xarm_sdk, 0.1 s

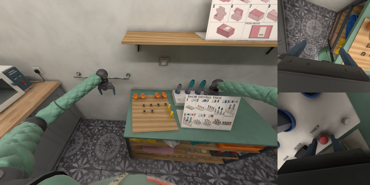R 837 -644 897, 0 0 -100, -49 -87 0, 46. L 759 329 1006, 0 0 -100, 6 -100 0, 110. Base. Camera 147 3 1637, 71 5 -70, 6 -100 0
right.set_servo_cartesian([836.6, -643.6, 896.8, 179.8, -0.2, -29.4])
right.set_gripper_position(352)
left.set_servo_cartesian([759.2, 328.7, 1006.4, 180.0, 0.2, 3.4])
left.set_gripper_position(850)
base.move(0.0, 0.0, 0.0)

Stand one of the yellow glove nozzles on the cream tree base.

right.set_servo_cartesian([834.4, -630.0, 917.9, 179.8, -0.2, -29.4])
left.set_servo_cartesian([759.7, 328.3, 1006.1, 180.0, 0.2, 3.4])
